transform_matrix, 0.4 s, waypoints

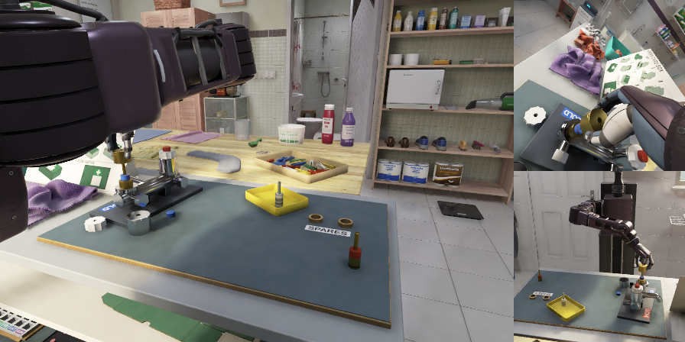R 513 133 970, -1 -2 -100, 34 94 -2, 34, tips 13 16 104, 20 62 105, 5 63 105, -9 35 47, -18 35 43. Base. Camera -114 -383 1155, 92 26 -30, 27 -96 -1
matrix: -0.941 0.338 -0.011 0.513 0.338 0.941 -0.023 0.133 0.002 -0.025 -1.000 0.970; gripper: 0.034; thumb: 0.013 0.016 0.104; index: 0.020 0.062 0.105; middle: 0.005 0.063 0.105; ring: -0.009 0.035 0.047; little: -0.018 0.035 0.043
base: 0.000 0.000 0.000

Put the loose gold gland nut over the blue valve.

matrix: -0.941 0.339 -0.010 0.513 0.339 0.941 -0.022 0.133 0.002 -0.024 -1.000 0.945; gripper: 0.019; thumb: 0.014 0.034 0.100; index: 0.019 0.053 0.103; middle: 0.004 0.054 0.102; ring: -0.009 0.036 0.047
